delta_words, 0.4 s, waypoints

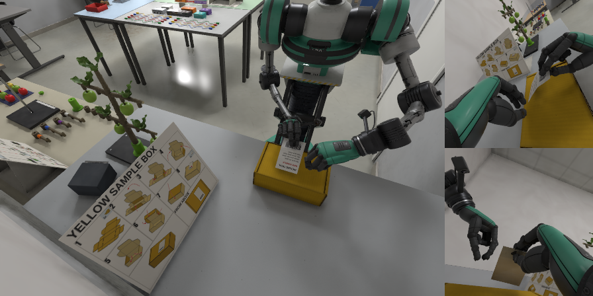R 219 560 494, -19 10 -98, -29 -96 -4, 0, tips 15 44 123, 24 51 126, 6 53 124, -10 43 56, -22 42 51. L 260 562 402, -26 97 2, 96 26 -6, 5, tips 15 -37 125, 24 -57 125, 7 -56 125, -10 -40 66, -22 -39 60. Base. Camera 1497, -5 75 66, 100 6 0

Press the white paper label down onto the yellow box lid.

R right 3 down 1 near 2 tipaway 0t508521490i495482490m499483489r500500500l500500500 L left 1 down 1 near 1 tipaway 0 open 1t500500500i500500500m500500500r500500500l500500500 B500500500
